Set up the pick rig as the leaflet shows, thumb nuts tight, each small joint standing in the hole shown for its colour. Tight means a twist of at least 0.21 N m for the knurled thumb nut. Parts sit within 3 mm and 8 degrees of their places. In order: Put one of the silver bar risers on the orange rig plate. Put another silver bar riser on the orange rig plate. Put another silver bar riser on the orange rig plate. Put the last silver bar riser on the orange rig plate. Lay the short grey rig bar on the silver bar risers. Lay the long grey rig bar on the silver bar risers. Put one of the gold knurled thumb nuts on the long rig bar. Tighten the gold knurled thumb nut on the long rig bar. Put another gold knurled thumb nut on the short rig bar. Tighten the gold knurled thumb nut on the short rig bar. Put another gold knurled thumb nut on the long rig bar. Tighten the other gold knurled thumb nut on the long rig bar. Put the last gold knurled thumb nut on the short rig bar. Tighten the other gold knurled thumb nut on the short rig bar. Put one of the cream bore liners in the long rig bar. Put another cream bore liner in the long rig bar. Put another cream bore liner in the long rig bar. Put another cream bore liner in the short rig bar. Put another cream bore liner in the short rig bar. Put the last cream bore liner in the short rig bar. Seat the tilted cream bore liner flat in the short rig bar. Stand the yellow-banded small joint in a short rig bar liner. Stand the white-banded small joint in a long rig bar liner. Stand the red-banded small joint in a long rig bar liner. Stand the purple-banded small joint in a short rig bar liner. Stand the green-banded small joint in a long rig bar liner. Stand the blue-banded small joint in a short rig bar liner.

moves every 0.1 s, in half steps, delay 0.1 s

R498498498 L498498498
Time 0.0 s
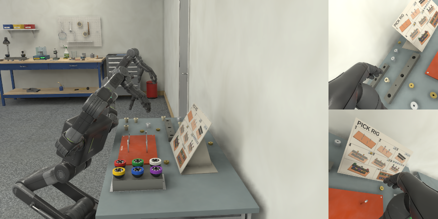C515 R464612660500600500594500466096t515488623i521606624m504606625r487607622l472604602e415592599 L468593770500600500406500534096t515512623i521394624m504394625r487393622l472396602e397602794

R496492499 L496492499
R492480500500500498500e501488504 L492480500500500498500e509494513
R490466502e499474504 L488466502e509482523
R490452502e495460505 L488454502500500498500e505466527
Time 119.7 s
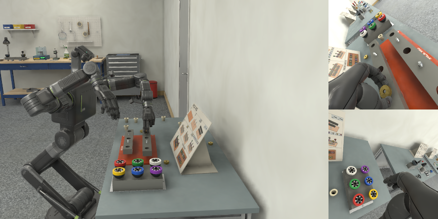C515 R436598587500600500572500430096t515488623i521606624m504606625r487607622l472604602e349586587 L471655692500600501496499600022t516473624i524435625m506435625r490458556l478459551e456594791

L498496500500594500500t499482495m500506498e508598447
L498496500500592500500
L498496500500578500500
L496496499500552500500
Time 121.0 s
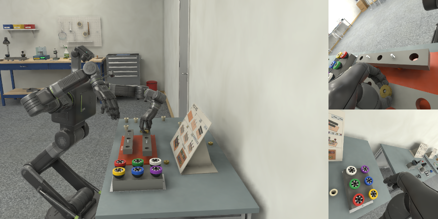C515 R436598587500600500572500430096t515488623i521606624m504606625r487607622l472604602e349585587 L471656692500600499567501574022t516472624i524435625m506435625r489457556l478458551e458613778

L496496499502472500500t500498500i500501500m500501500
L496498499502440500500t500501500i500499500m500499500
L498498500502410500500t500501500i499498500m500498500e495472566
L496498503500402500500t501500499i500497500m500497500
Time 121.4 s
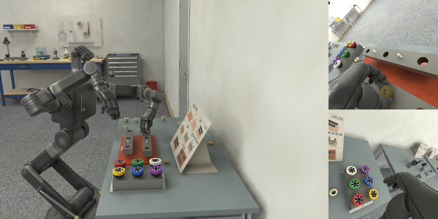C515 R436598587500600500572500430096t515488623i521606624m504606625r487607622l472604602e349585587 L471655691500600501543500590026t515476625i524435625m507435625r489457556l478458551e458612782

L497496505498410500500t501501499i500497500m500497500e493454548
L496498503498416500500t501502500i500497500m500497500
L498498502500418500500e498482511
L498500502500418500500t500501500m500497500r500501502l500501501e500502500
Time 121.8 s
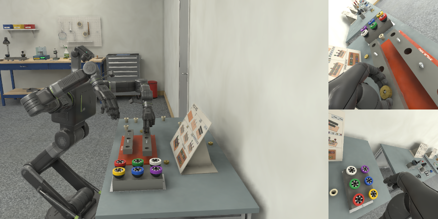C515 R435598587500600500572500430096t515488623i521606624m504606625r487607622l472604602e349585587 L470655692500600500480500598031t516477624i524431625m507431625r489457556l478458551e457604792

L498498502500416500500t499499500i500499500m500498500r500502506l501502505
L498496500500410500500t499499500r500501504l500501503
L498498500500402500500r501503504l501501505
L500498502500394498500r501502504l501501504
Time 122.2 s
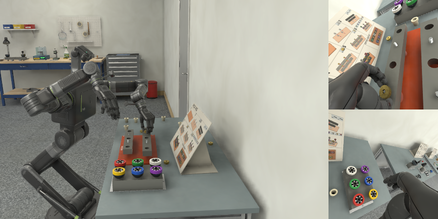C515 R436598587500600500572500430096t515488623i521606624m504606625r487607622l472604602e349585587 L470655692499600500421499562033t515477624i524430625m507429625r490459561l478460555e458604787

L500498502502386500500e507496403
L498498502502384500500r500500502l500500502
L496498503502382500500r500500502l500500501e496480387
L496500503502382502500e488452386
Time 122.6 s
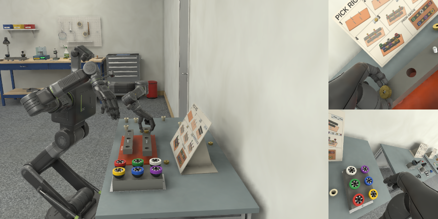C515 R436598587500600500572500430096t515488623i521606624m504606625r487607622l472604602e349585587 L470655691500600499400499496033t515477624i524430625m507429625r491460564l479461559e459604772

L498498502504382501500e476428391
L499496504504382501500r499499501e465424397
L499494504502386500500t500498500i500501500m500503500
L498494502500406500500t500495500i500504500m500505500
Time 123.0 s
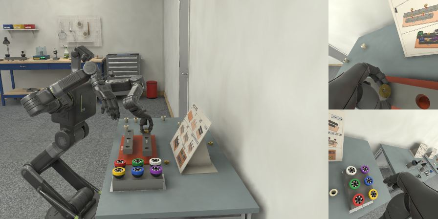C515 R436598587500600500572500430096t515488623i521606624m504606625r487607622l472604602e349585587 L471655691500600500436500423033t515477624i524430625m507429625r490460566l479461559e455592751

L498500502500430502500m500505500
L499498504500472500500t500496500i500504500m500501500
L496498503500510500500t500496500i500499500
L498498502500556500500t500496499i500502500m500504499
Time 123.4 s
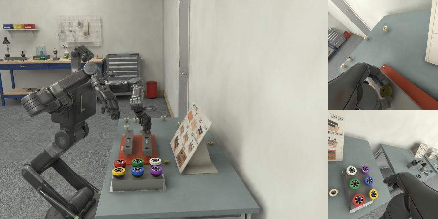C515 R436598587500600500572500430096t515488623i521606624m504606625r487607622l472604602e350585587 L471655692500600500469500405025t515473624i524433625m507432626r490460566l479461559e452594743

L498498502500592500500t501484495i499508498m499510496r500500498l500500498
L498498502500612500500t502474490i498515496m499516494r500500497l501500497
L498498502500616500500t502470488i498516495m499517493e515468575
L500496502500616500500i498516494r500500497l501499497
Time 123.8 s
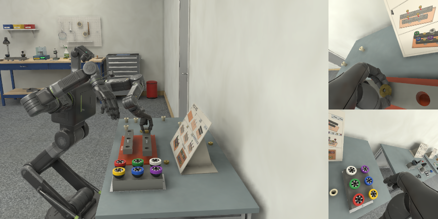C515 R435598587500600500572500430096t515488623i521606624m504606625r487607622l472604602e349585587 L470656692500600500418500443021t516470624i524434625m506434625r490460564l479461557e455591752

L500496502498616500500i498515495r500500497e510480594
L498496502498616500500t502472489i498514496m500515494l500500498
L498496502498614500500t502474490i498512497m500513495r500499497l500500498e502498602
L498496500498612500500t502475491i498511496l500500498
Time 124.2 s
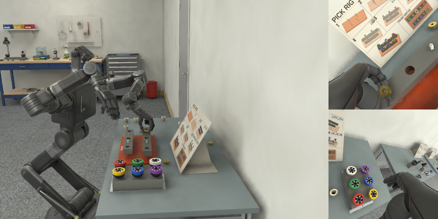C515 R436598587500600500572500430096t515488623i521606624m504606625r487607622l472604602e350585587 L470656692499600500405499532021t515471624i525435625m505434625r490460560l479460554e457586776

L498496500498608500500t502478493i498510497m500511496r500499497l500499498e494504581
L498498500498596500500t502480493i498509497l500499498
L498496500498582500500m501510496r500499498
L498496500498576500500t502481494l500499499
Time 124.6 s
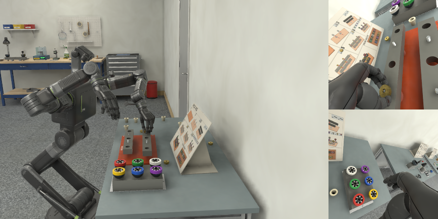C515 R436598587500600500572500430096t515488623i521606624m504606625r487607622l472604602e349586587 L470656692499600501441499581022t515471624i524435625m505434625r490459558l478459552e456587787

L500496500498574498500r500499499l500499499
L500496498498572498500t502479493r500499499
L498496498498572500500e508574500
L498496498500578500500e509600484
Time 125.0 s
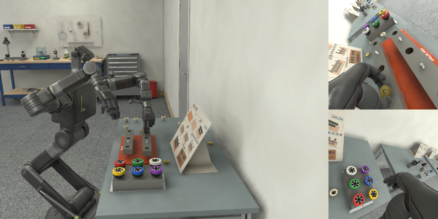C515 R436598587500600500572500430096t515488623i521606624m504606625r487607622l472604602e349586587 L470656692500600501496499600022t515472624i524436625m507435625r490458556l478458551e457596791

L498496500500592500500e508608458
L498496500500596500500
L498496500498584500500
L496496499500562500500t500484496i499506499m500507498
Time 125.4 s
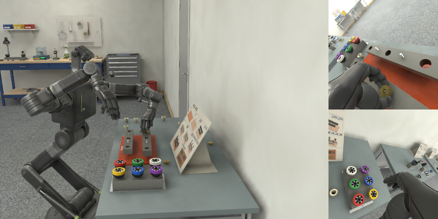C515 R436598587500600500572500430096t515488623i521606624m504606625r487607622l472604602e349585587 L471656692500600500554500584022t517472624i524436625m507435625r490458556l478458551e458612782

L496496499500524500500t499495499i500502500m500502500
L496498501502484500500t499500500i500499500m500499500
L498498502502440500500t499500500m500498500
L498500502502410500500t500501500i500497500m500497500e495476566
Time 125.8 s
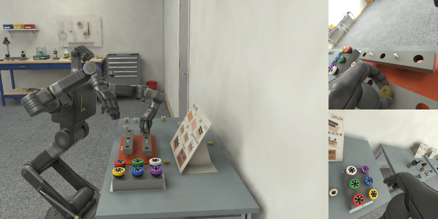C515 R436598587500600500572500430096t515488623i521606624m504606625r487607622l472604602e349585587 L471655692500600500555500583025t516475625i524435625m507434625r490458556l478458551e458612780

L496498503500404500500i500497500m500497500
L496498503498410500500t501502499i500496500m500496500e494458542
L496498503498414500500t501502499i500498500
L496498503498418500500t500502499e498486511
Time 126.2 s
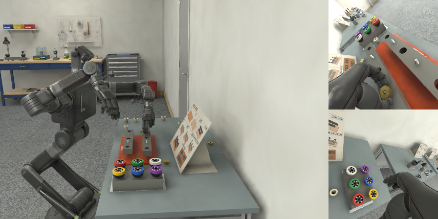C515 R436598587500600500572500430096t515488623i521606624m504606625r487607622l472604602e349585587 L471656692500600501485499599032t516477624i524431625m507430625r490458556l478458551e457604793

L498498502500418500500r500501502l500501501
L500498502500412500500t499500500i500499500r500503503l501503503
L500496500500402500500r500502506l500501504
L498498500500394500500l500501503
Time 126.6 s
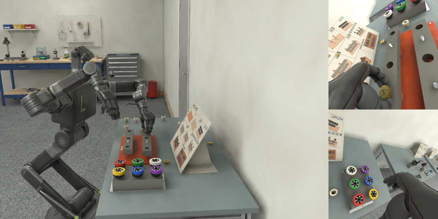C515 R436598587500600500572500430096t515488623i521606624m504606625r487607622l472604602e349586587 L470656692499600500430499572033t516478624i524430625m507429625r490460559l478460553e458603789

L498498500500390498500r500500503l501501505
L498498502502386498500r500500502
L500498502502384500500r500500502l501500504e499502392
L498498502502384502500r500500502l500500502e492472389
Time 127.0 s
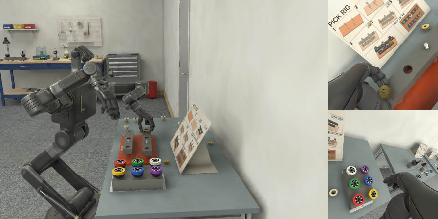C515 R436598587500600500572500430096t515488623i521606624m504606625r487607622l472604602e349585587 L471656691500600499400500500033t515478624i524430625m507429625r490460563l479461558e459604771

L496500503502382502500r500500502e482438389
L497498505502382500500r500500502e475428393
L499494504502382500500e466432403
L498496502502390502500t500497500i500503500m500504500
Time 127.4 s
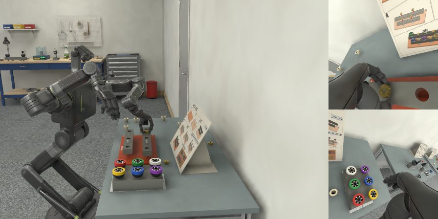C515 R436599587500600500572500430096t515488623i521606624m504606625r487607622l472604602e350586587 L470656692500600499433500426033t515478624i524430625m507429625r490460566l479461559e454592750

L500494502500410500500t500491500i500509500m500510500e484520448
L499500504500438502500t500489500i500510500m500511500
L498498502500470500500t499500500i499500500m499501499
L496498501500492500500t501491497i498502498m499504496r500500499l500500499
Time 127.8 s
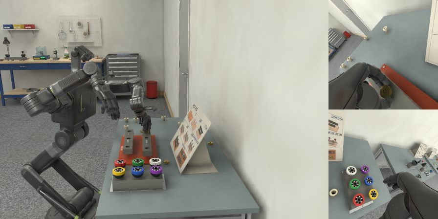C515 R436598587500600500572500430096t515488623i521606624m504606625r487607622l472604602e349585587 L471655692500600500473500404024t515474625i525436626m507434627r490460566l479461559e452595743

Lt503478492i498508496m499510494r500500497l501500497
Lt504471489i498514495m499515494
L496498503500504500500i498515495r500500497l501499497
L498498502500512500500t503473489i497516495m499516494r500500497l501500497
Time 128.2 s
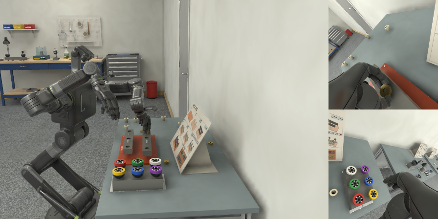C515 R436598587500600500572500430096t515488623i521606624m504606625r487607622l472604602e349585587 L471656691500600500474500404021t516470623i524434625m506434625r490460563l479461557e452595743

L498498502500532500500m500515494r500500497l500500498e502482508
L498498502500570500500t501473489r500500497l500500498e503452524
L498498502500600500500i498517495r500500497l500500498e507444546
L500498502500614500500
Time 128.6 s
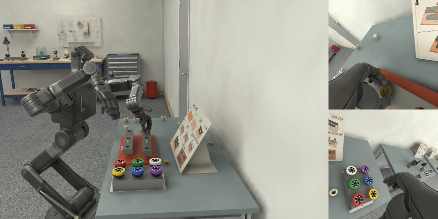C515 R436598587500600500572500430096t515488623i521606624m504606625r487607622l472604602e349585587 L470656692500600500442500419021t517470623i523434625m505435625r491460560l479461554e453591745

L500498502498614502500r500499498l500499498
L500498502498616500500
L498498500500616500500
L498498500500616500500t500472489i498515495r499499499l500499499e508498600
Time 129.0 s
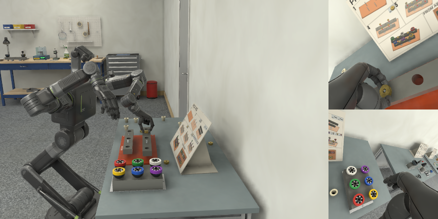C515 R436598587500600500572500430096t515488623i521606624m504606625r487607622l472604602e350586587 L470656692500600500401500487021t516471623i523435625m506435625r491460557l479460552e456584762

L498498500498614500500
L498498500498610500500e498508592
L498498500498604500500m500514495r500498499l500499500
L498498500500592500500
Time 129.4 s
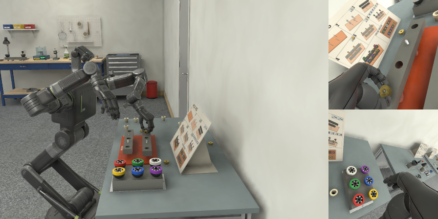C515 R436598587500600500572500430096t515488623i521606624m504606625r487607622l472604602e349586587 L470656692500600501428499569021t515471623i523435625m506435625r490458556l478459551e456585785

L498498500498578500500e496508531
L498498500498572500500
L498498500498570500500
L500498500500570500500
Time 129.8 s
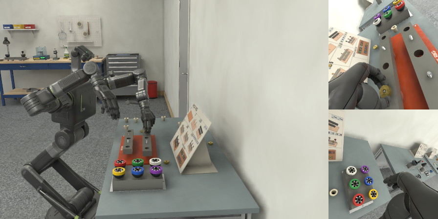C515 R436598587500600500572500430096t515488623i521606624m504606625r487607622l472604602e349585587 L470656692500600501473499596021t514472624i523436625m506435625r490457556l478458551e456588791

L500498498500570500500e510572500
L498496498500578500500e511600486
L498496500500592500500e511610461
L498498500500596500500
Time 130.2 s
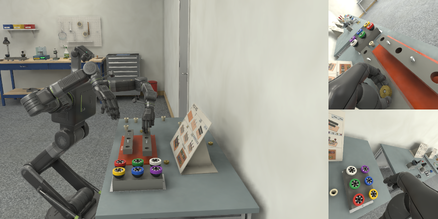C515 R436598587500600500572500430096t515488623i521606624m504606625r487607622l472604602e349585587 L471656692500600501519499598021t515472624i523436625m506436625r490457556l478458551e457600790

L498498500498584502500
L498496498500558502500t500480494i499509498m500508497
L498498498500520500500t500495499i500502499m500502499
L496500501502480500500t499501500i500499500m500499500
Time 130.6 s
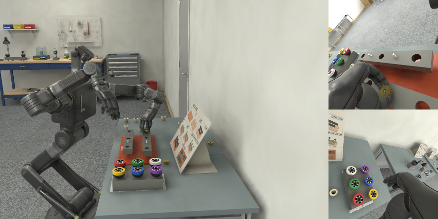C515 R436598587500600500572500430096t515488623i521606624m504606625r487607622l472604602e349586587 L471656692500600500564500577022t516473624i524436625m506437625r490457556l478458551e458611779

L496500503502436500500t499501500m500498500
L498500502502406500500t500501499i499498500m500498500e493466567
L496498503500404500500t501501500i500497500m500497500
L496496503498414500500t501503500i500495500m500495500r500501502l500501501
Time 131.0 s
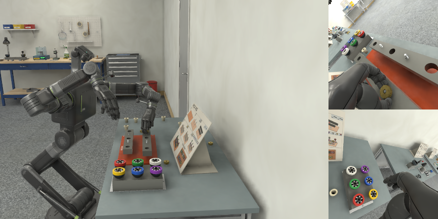C515 R436598587500600500572500430096t515488623i521606624m504606625r487607622l472604602e349585587 L471656692500600501522499598027t515476624i523434625m506434625r490457556l478458551e458608787

L496498503498420500500t500502500r500503503l501502505e496456519
L498498502498422500500t500501500r500502506l500501503e497446505
L498498502500424500500r500501504l501502504
L498498500500424500500r500500503l501502503
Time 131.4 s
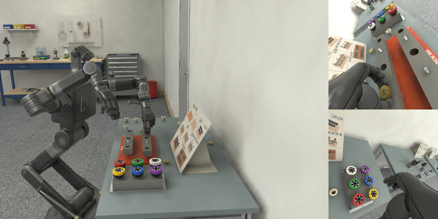C515 R436598587500600500572500430096t515488623i521606624m504606625r487607622l472604602e349585587 L470656692499600500459499591033t515478624i524429625m506430625r490460561l478460555e456596792

L498498500500416500500r500500502
L498498502500406500500t500499500m501499500r500500502l500500502e508490447
L498496502500396498500r500500502
L500496502502390498500r500500502l500500501e506490409
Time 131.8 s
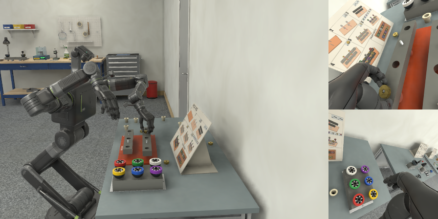C515 R436598587500600500572500430096t515488623i521606624m504606625r487607622l472604602e349585587 L470656692499600500418499557033t515478624i524429625m506429625r490460563l479461558e457595786

L500498500500386500500r500500502l500500502
L498498500500384500500e497506391
L496500503502382502500e488504390
L496498503502382502500e479478392
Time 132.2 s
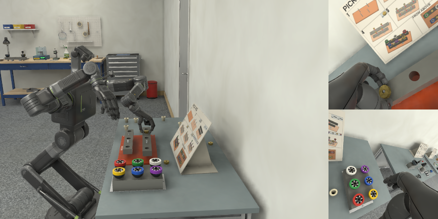C515 R436598587500600500572500430096t515488623i521606624m504606625r487607622l472604602e349586587 L471656691500600499402500480033t515477624i524429625m507429625r490460566l478461560e458595767

L496498503502382502500e470460398
L498498502502384500500m500501500
L498494502500400500500t500495500i500505500m500507500
L497498505500424502500t500489500i500511500m500512500
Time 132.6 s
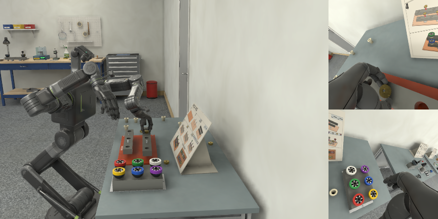C515 R435598587500600500572500430096t515488623i521606624m504606625r487607622l472604602e349585587 L471656691501600499448500414033t515477624i524429625m507429625r490460566l478461560e453591748

L499498504m500505500
L498498500500502500500t500498499i500499499m499501498l501500499
L498500500500546500500t502485495i498503498m499506496r500500498l501499498
L498500502500586500500t503476491i498509496m499512494r500500497l501500497
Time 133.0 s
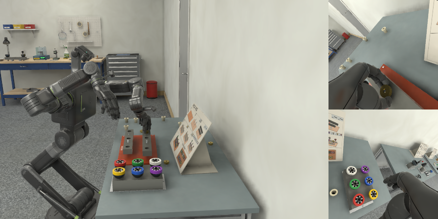C515 R436598587500600500572500430096t515488623i521606624m504606625r487607622l472604602e350585587 L471656692500600500465500406025t515472624i524433625m506433625r490460566l479461560e452594743

L498498502500610500500t502478492i498511497
L498498502500616500500t502477491i499513496m500513495r500500497l501500497e515466575
L500496502500616500500t502475490m500514494r500500497
L500496502498614500500l500500498
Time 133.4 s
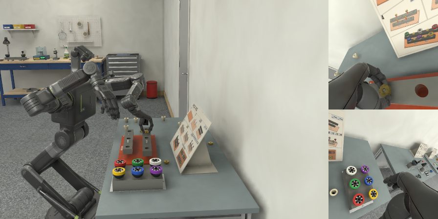C515 R436598587500600500572500430096t515488623i521606624m504606625r487607622l472604602e349585587 L470656692500600500406500467021t516470623i524434625m506434625r490460561l480461556e456588759

L500496502498614500500t502472489i498515495m500516494r500500497l500500498e510492602
L500496500498616500500l500500498
L500496500500614500500e498502594
L498496500498610500500i497514496r500499498l500499498
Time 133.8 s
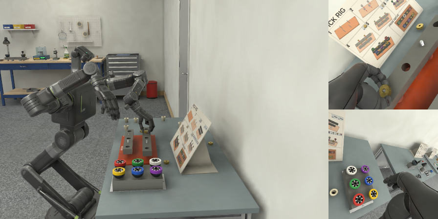C515 R436598587500600500572500430096t515488623i521606624m504606625r487607622l472604602e350586587 L470656692499600501411499546021t514471624i524436624m507434625r491460559l479461553e457587780

L498496500498600500500e492504565
L498498500498586500500t504471488
L498498500498576500500r499499499l500499499
L498496500498572500500
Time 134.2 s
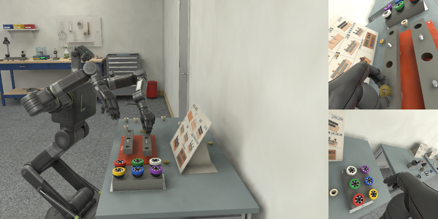C515 R436598587500600500572500430096t515488623i521606624m504606625r487607622l472604602e349585587 L470656692500600501451499587021t514471624i523435625m507434625r491459557l479460552e456588789

L500496498498572500500
L498496498498574500500t504470488r500499499l500499499e508568500
L498496498498576498500e510594488
L498496500500586500500i499512496m499513495r500498499e508608468
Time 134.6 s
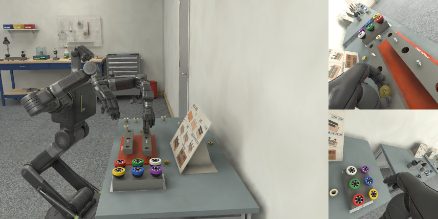C515 R436598587500600500572500430096t515488623i521606624m504606625r487607622l472604602e349585587 L471656692500600500507500600022t516472624i523436625m507436625r490458556l478458551e457601791

L498496500500594500500e507586442
L496498501500588500500
L496496499500570500500
L494496501500544500500t498469487i498514495
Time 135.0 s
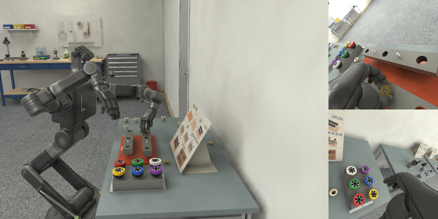C515 R436598587500600500572500430096t515488623i521606624m504606625r487607622l472604602e349586587 L471656692500600500557500582021t519472624i524435625m506437625r490457556l478458551e458612782

hold
hold
Lt495469487m500511495
L496496501502502502500
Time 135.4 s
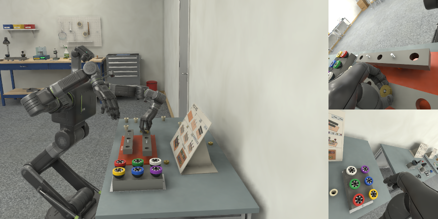C515 R436598587500600500572500430096t515488623i521606624m504606625r487607622l472604602e349585587 L471656692500600499567500575020t520472624i524436625m505437625r490457556l478458551e458613778

L496498499502510500500
L496498499502520500500t495470488i498513496
L496496499500524500500
L498496498500526500500t493470488
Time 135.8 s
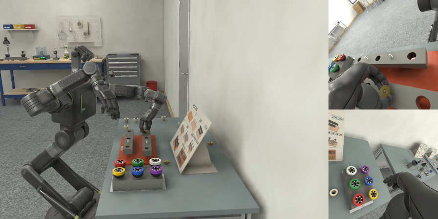C515 R436598587500600500572500430096t515488623i521606624m504606625r487607622l472604602e349586587 L471656692500600500574500567020t520472624i524436625m505437625r490457556l478458551e458613775

L498498498502522500500
L496498499502516500500
L496498499502510500500
L496498499502510500500t492470487
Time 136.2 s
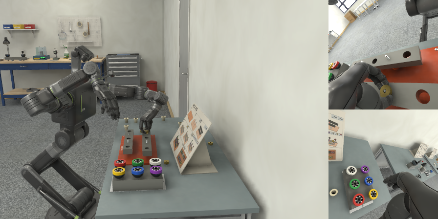C515 R436598587500600500572500430096t515488623i521606624m504606625r487607622l472604602e349585587 L471656692500600500581500559021t517472624i524436625m505437625r490457556l478458551e458613771

L496496501502510500500
L494496501500510500500
L494498501500516500500
L494498501502522500500
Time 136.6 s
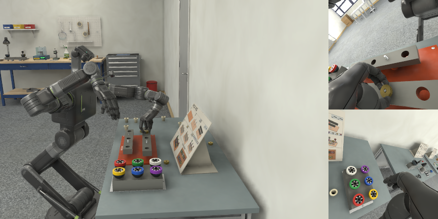C515 R436598587500600500572500430096t515488623i521606624m504606625r487607622l472604602e349586587 L471656692500600499585501553020t513472624i524435625m505437625r490457556l478458550e458613769

L494496501502518500500t499470488i497514495m501510496
hold
hold
hold
L498498502500500500500
